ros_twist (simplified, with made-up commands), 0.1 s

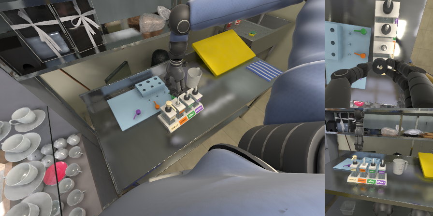R 579 -302 280, 1 1 -100, -97 -25 -1, 33, tips 0 -28 177, 15 28 178, -15 28 178. Head -24 53. Camera 124 -37 806, 55 -24 -80, -40 -92 0

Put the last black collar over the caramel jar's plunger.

twist: {linear: {x: -0.027, y: -0.109, z: -0.081}, angular: {x: 0.00, y: 0.00, z: 0.00}}
gripper: {position: 0.018}
thumb: {thumb_x: 0.000, thumb_y: 0.000, thumb_z: 0.000}
index: {index_x: 0.000, index_y: 0.000, index_z: 0.000}
middle: {middle_x: 0.000, middle_y: 0.000, middle_z: 0.000}
head: {pan: 0.00, tilt: 0.00}
